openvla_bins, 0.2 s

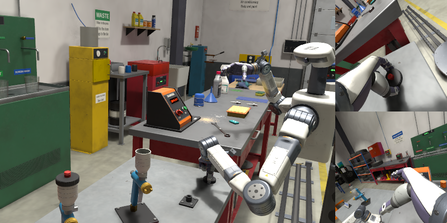R 339 -188 1633, -48 58 -66, -87 -43 25, 96, tips 15 -12 123, 21 106 124, 4 106 125, -13 107 122, -28 104 102. L 194 311 1477, -5 97 23, -16 22 -96, 52, tips 15 -13 124, 24 -80 125, 6 -79 125, -9 -40 60, -21 -39 54. Base. Camera 654, 5 -97 -24

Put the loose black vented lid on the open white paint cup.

128 128 128 128 128 128 255 128 128 128 128 128 128 128 128 128 128 128 128 128 128 128 128 126 127 128 128 129 98 128 128 128 128 128 128 128 128 128 128 128 128 128 128 127 128 128 128
